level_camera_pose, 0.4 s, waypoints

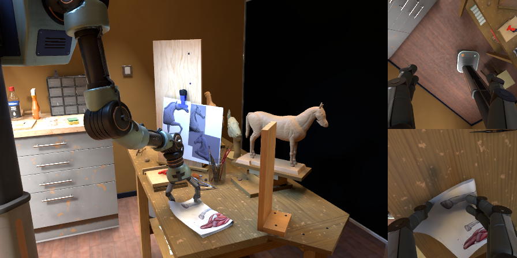R -35 545 1028, 23 97 3, 97 -23 11, 64, tips 0 -48 146, 12 33 146, -12 34 147. L -688 -24 1293, 0 100 0, 90 0 -43, 126, tips 0 75 145, 12 -74 147, -12 -74 147. Camera 1353, 0 25 97, 100 1 0
R491636507523597503597477511064t500500500i500500500m500500500 L328494573500600500590500457126t500500500i500500500m500500500

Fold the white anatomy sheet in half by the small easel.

R491637506524597503596475512054t500511500m500499499
